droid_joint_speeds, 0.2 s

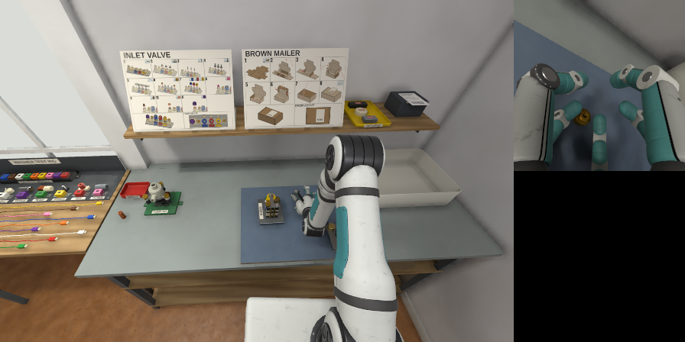R joints 3 52 125 1 -63 108, 656 -34 60, 91 -6 -40, -19 -94 -28, 50, tips 0 -34 147, 32 -10 146, 20 27 147, -18 26 147, -29 -9 147. Torso joints 758. Base. Camera 25 188 857, 71 1 -71, 2 -100 0

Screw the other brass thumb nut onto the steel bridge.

[0.00, -0.32, -0.01, 0.01, 0.82, -0.01, 0.65, 0.000, 0.000, 0.000, 0.000, 0.000, 0.000, 0.000, 0.000, 0.000, 0.000, 0.000, 0.000, 0.000, 0.000, 0.000, 0.000, 0.000, 0.000, 0.00]
